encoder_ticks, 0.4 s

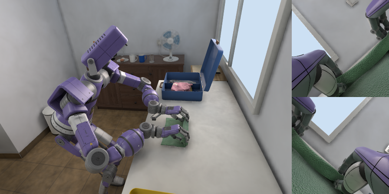R joints 75 40 -67 108 -26 -55 76, 634 -96 25, 72 1 -70, 68 18 71, 4, tips 17 39 123, 21 58 125, 4 58 125, -13 53 121. L joints 85 37 -80 107 -26 -64 83, 631 68 26, 72 1 -70, -69 16 -71, 4, tips 15 -38 123, 20 -58 126, 4 -56 126, -12 -50 122. Torso joints 340. Base. Camera 631 -801 690, -24 84 -49, 97 23 -7
2901,2500,1287,3280,1750,1427,2913,4,17,39,123,21,58,125,4,58,125,-13,53,121,3012,2465,1140,3270,1755,1324,2994,4,15,-38,123,20,-58,126,4,-56,126,-12,-50,122,340,0,0,2048

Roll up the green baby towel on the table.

2902,2507,1272,3289,1732,1418,2929,0,17,50,118,21,49,122,4,53,123,-13,53,121,3001,2469,1138,3281,1736,1313,2996,0,17,-53,118,20,-45,122,5,-50,123,-13,-49,122,340,0,0,2048
